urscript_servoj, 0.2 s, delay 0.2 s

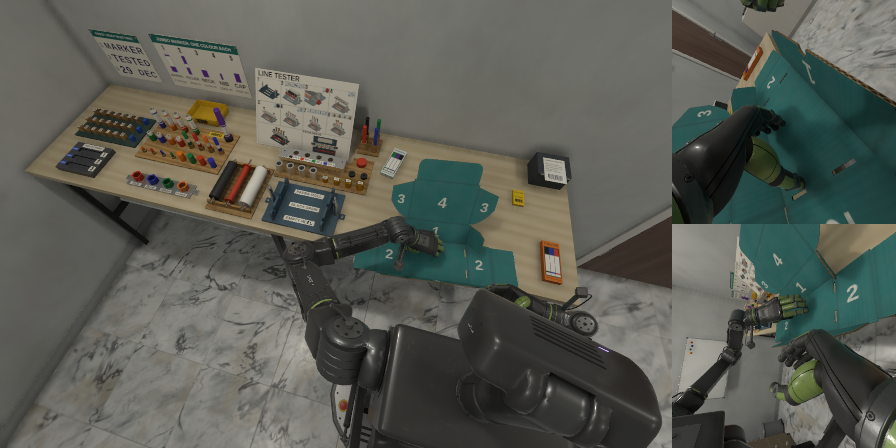R joints -11 25 11 116 106 -84 44, 294 -137 944, -42 90 14, 78 43 -45, 34, tips 15 21 125, 21 71 126, 4 71 125, -12 72 122, -28 73 109. L joints 49 37 -68 102 66 -52 -35, 458 48 817, 27 0 -96, -7 100 -2, 88, tips 15 5 124, 21 -97 126, 4 -98 125, -13 -99 122, -28 -98 106. Torso joints 413. Base. Camera -34 202 1783, 47 15 -87, 27 -96 -2
servoj([-0.2007, 0.4346, 0.1921, 2.0179, 1.8449, -1.4632, 0.7750]) # right
rq_move(164) # right
set_thumb([0.015, 0.021, 0.125]) # right
set_index([0.021, 0.071, 0.126]) # right
set_middle([0.004, 0.071, 0.125]) # right
set_ring([-0.012, 0.072, 0.122]) # right
set_little([-0.028, 0.073, 0.109]) # right
servoj([0.8638, 0.6453, -1.1851, 1.7853, 1.1438, -0.8996, -0.6131]) # left
rq_move(22) # left
set_thumb([0.015, 0.005, 0.124]) # left
set_index([0.021, -0.097, 0.126]) # left
set_middle([0.004, -0.098, 0.125]) # left
set_ring([-0.013, -0.099, 0.122]) # left
set_little([-0.028, -0.098, 0.106]) # left
set_torso([0.413])
set_base([0.000, 0.000, 0.0000])

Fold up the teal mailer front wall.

servoj([-0.0335, 0.4321, 0.1313, 1.9074, 1.8638, -1.5845, 0.5272]) # right
rq_move(169) # right
set_thumb([0.015, 0.023, 0.125]) # right
set_index([0.021, 0.070, 0.125]) # right
set_middle([0.003, 0.070, 0.125]) # right
set_ring([-0.012, 0.071, 0.122]) # right
set_little([-0.028, 0.074, 0.109]) # right
servoj([0.8395, 0.6446, -1.1934, 1.7585, 1.1545, -0.8693, -0.6440]) # left
rq_move(62) # left
set_thumb([0.021, -0.008, 0.126]) # left
set_index([0.022, -0.095, 0.126]) # left
set_little([-0.028, -0.099, 0.106]) # left
set_base([0.000, 0.000, 0.0001])
